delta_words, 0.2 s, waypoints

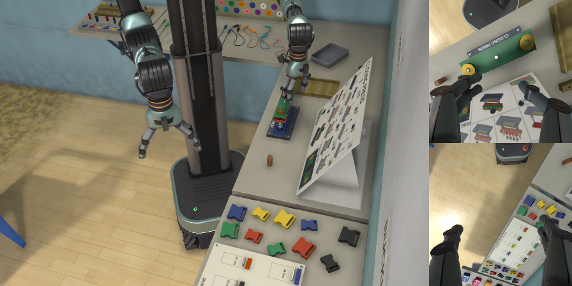R -177 780 830, 0 100 0, 98 0 19, 126, tips 0 -75 146, 12 74 147, -12 74 147. L 221 946 1261, 0 100 0, 73 0 68, 63, tips 0 40 145, 12 -39 147, -12 -40 147. Base. Camera 1102, -5 68 73, 100 8 0

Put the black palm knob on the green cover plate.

R right 0i500500500m500500500 L right 31 down 1 away 21 ccw 9 open 1t500501500i500499500m500500500 B500500500
